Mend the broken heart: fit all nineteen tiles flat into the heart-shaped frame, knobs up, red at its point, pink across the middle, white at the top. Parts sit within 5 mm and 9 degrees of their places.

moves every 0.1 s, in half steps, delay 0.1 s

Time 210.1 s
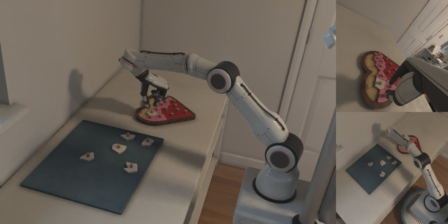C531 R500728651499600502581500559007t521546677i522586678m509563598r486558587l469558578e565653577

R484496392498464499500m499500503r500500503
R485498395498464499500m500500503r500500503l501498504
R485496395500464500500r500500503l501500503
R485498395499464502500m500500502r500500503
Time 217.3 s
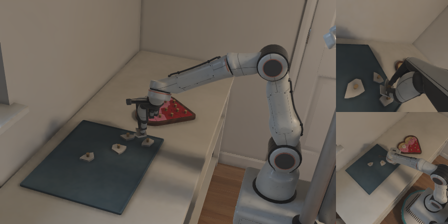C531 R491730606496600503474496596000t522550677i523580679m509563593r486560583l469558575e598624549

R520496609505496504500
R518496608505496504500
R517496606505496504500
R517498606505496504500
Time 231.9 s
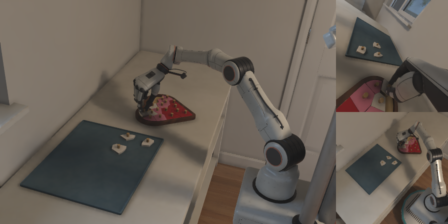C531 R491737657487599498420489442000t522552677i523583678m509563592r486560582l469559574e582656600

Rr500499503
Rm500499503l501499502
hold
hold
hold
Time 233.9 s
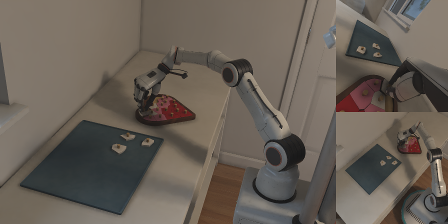C531 R491737659485599494421484441000t522552677i522583679m510562596r486559585l470557577e582659603

R506504499
R510500500
R506500499501500496500
R498502499502500491500
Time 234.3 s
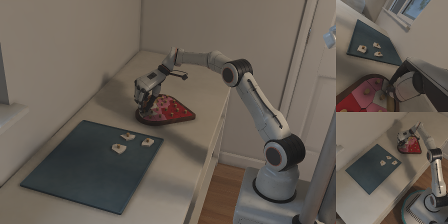C531 R492739659485599494421484441000t522552677i522583679m510562596r486559585l470557577e582659603

R494504498502500488500
R495504496501500486500
R494504495502498488500
R492504494502496491500
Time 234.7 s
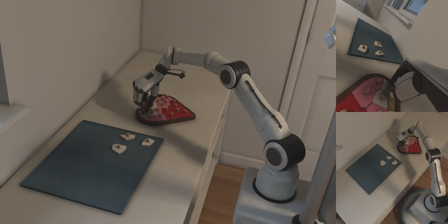C531 R491740659493600495420492441000t521552677i522583679m510562596r486559585l470557577e580662603

R495502493
hold
hold
R501498498t501503499
R503496500t500501500i500499500
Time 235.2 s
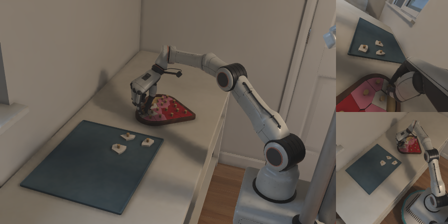C531 R490741658497600496421496440000t521552677i522583679m510562596r486559585l470557577e578665604

Rt500499500i500501500
R501494498500498500500t500499500i500501500
R500484497t500498500i500502500
R501470496501500498500t500498500i499503500
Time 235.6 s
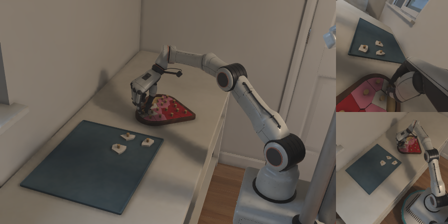C531 R490740658497600496421495439001t521551677i522584679m510562596r486559585l470557577e577665604

R504450483t500497500i499504500
R506438464501502498500t500497500i500501500m500500503r500500503l500499502
R509450438503504500500m499501505r500501504l500499505
R511474416503506500500m499502505r499501505l500499506
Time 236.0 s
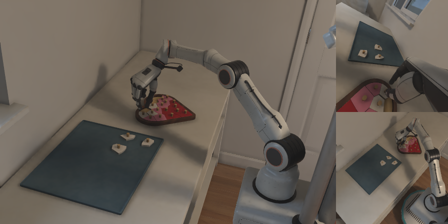C531 R490733656498600497421496439005t521548677i522587679m510562596r486559585l470557577e579659600

R511490404501506498500i500499499m500500503r500500503l501499503
R514494400500506497500m500500503r500499502l501500502
R513496398501504498500r500499502
R513498398501504498500m500500502l500500501
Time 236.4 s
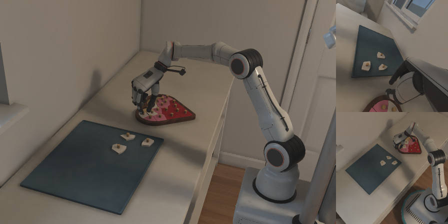C531 R493728638498600499418498443006t521547677i522586678m509563602r486559591l470555583e586640585

R515498399501506498500m500499502r500499502l500500501
R514500400498506499500
R512502412498504499500
R510508428498504499500
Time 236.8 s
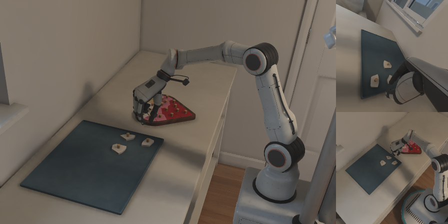C531 R496728613500600500415500447005t521547677i522586678m509562605r486558593l469555584e594629570

R507514454
R505518478
R503514493
hold
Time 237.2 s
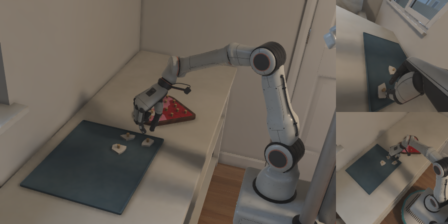C531 R498731602500600500414500449005t521547677i522586678m509562605r486557593l470555584e597626564

hold
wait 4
R502498501
hold
hold
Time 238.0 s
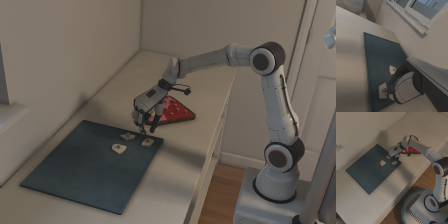C531 R498732602500600499414500448005t521547677i522586678m509562605r486557593l470555584e597627564

hold
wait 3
R504512498502500501500
R504528498
R504534498
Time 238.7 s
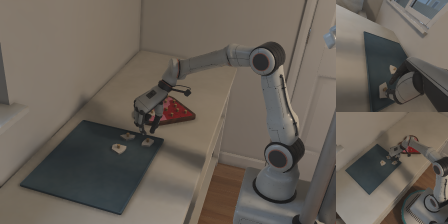C531 R498734602500600500414500448005t521547677i522586678m509562605r486557593l470555584e597627564

R504534498
R504530498
R503524500
R503512500
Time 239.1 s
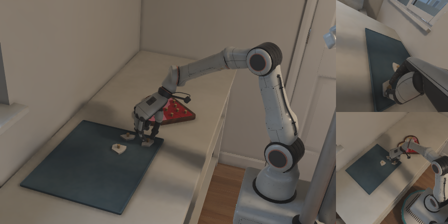C531 R498741601500600500414500448005t521547677i522586678m509562605r486557593l470555584e595628566

hold
Rt500506499i500496500
hold
Rt500506499i500496500
R501502498t500501500i500502500
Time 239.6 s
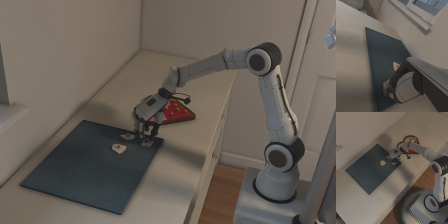C531 R498742602500600500414500448000t521551677i522584678m509562605r486557593l470555585e595628566

Rt501503499i501497499l501500499
Rt501506498i501494498m500500496r500500496l501500496
R501496498
R501488498m500500495r500500496l501501496
R501470498t500505499m500500495r500500496l501501496
R503454500r500500496
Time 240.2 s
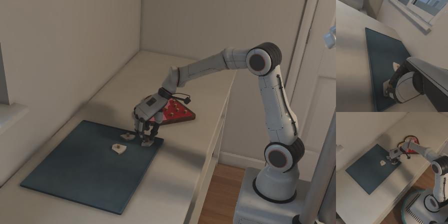C531 R498741601500600500414500448000t521552676i523583678m509562601r486557589l470556580e595628566

R502450501m500500496r500501496l500501497
R500458500m500500496r500501496l500501497
R501474498
Rm500501496r499502498l500501498
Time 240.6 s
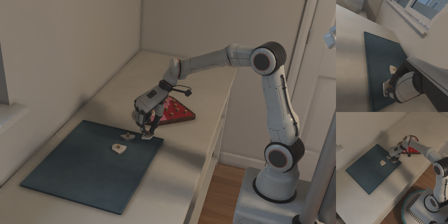C531 R498732602499600500414500448000t521552676i523583678m509563595r486558584l470557576e598626564

hold
R502498501
hold
R501498508502502501500
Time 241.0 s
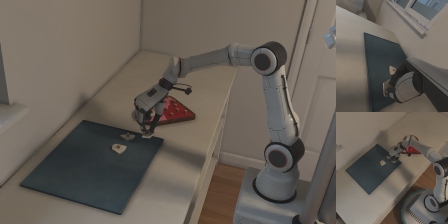C531 R498731601500600500414500448000t521552676i523583678m509564592r486560582l469558574e598626564

R501498521
R499498546502502504500
R498498573501504506500
R497500593501506506500
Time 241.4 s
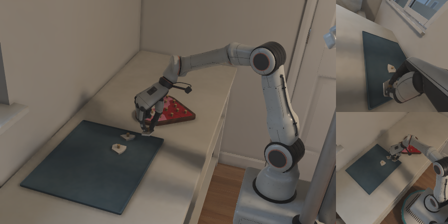C531 R498730605499600501414499449000t521552676i523583678m509564592r486560582l469558574e597627566

R495498604501506506500
R496498607503506505500
R496498607503506505500
R494498609503506505500
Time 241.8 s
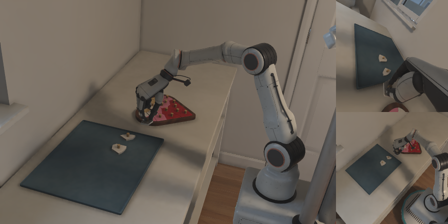C531 R496730626495600501412496453000t521552676i523583678m509564592r486560582l469558574e593633577

R494498609503506505500
R494500606502506507500
R495500604502506507500
R497508590503506505500
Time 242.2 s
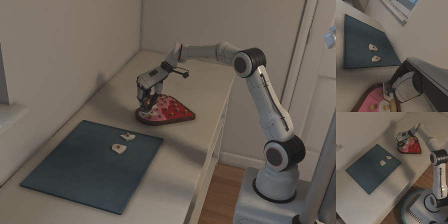C531 R494730653491600502410493457000t521552676i523583678m509564592r486560582l469558574e588643591

R496518572
R495528545502504501500
R499528517
R500518500
